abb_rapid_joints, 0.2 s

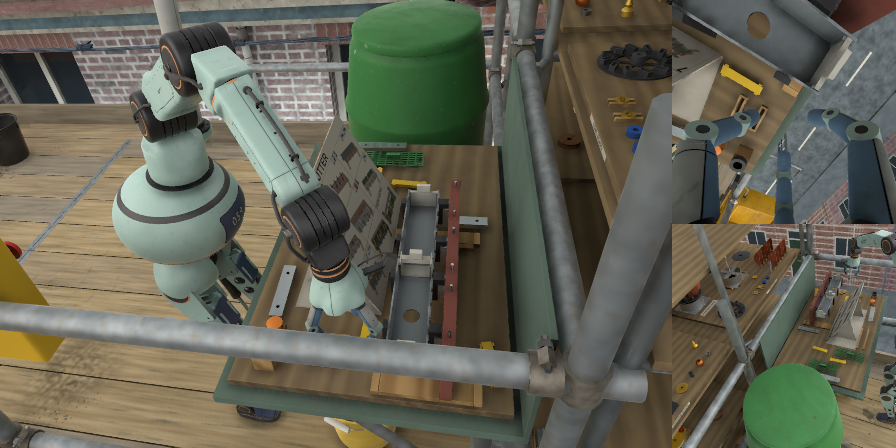R joints 44 47 68 11 59 41, 477 -427 184, 11 4 -99, 0 -100 -4, 62, tips 0 -39 147, 33 19 146, -34 19 146. Torso joints 310. Base. Camera 622 -947 879, -21 73 -65, 98 18 -11
MoveAbsJ [44.0,47.1,67.8,11.1,58.8,41.0], vmax, fine, tool0;
g_MoveTo 61.8;
Set_thumb [0.0,-39.3,146.6];
Set_index [33.3,19.4,146.3];
Set_middle [-33.6,19.5,146.0];
Set_torso [310.4];
Set_base [0.0,0.0,0.0];

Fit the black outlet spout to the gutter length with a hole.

MoveAbsJ [46.0,41.5,81.7,9.6,52.2,38.7], vmax, fine, tool0;
g_MoveTo 61.6;
Set_index [32.9,19.2,146.2];
Set_middle [-34.0,19.6,146.1];
Set_base [0.1,0.1,0.0];
